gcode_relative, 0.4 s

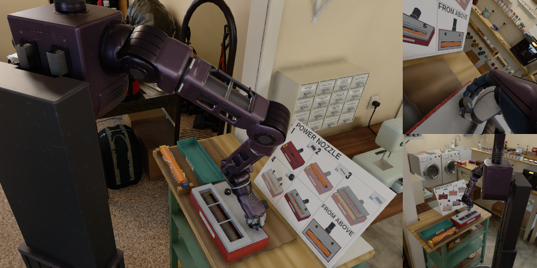R 213 -431 73, 0 0 -100, -44 -90 0, 19, tips 11 23 104, 20 54 105, 5 55 106, -9 36 47, -18 35 43. Base. Camera -481 -496 854, 78 29 -56, 37 -93 4

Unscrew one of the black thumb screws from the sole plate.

G91 G1 X-0.5 Y-0.1 Z-0.4 A0.1 B0.0 C-29.4 S32.9
M100 (thumb) 0.6 -8.2 0.2
M100 (index) 0.2 10.0 0.3
M100 (middle) 0.0 8.3 0.4
M100 (ring) 0.5 -1.4 4.7
M100 (little) 0.7 -3.0 3.0
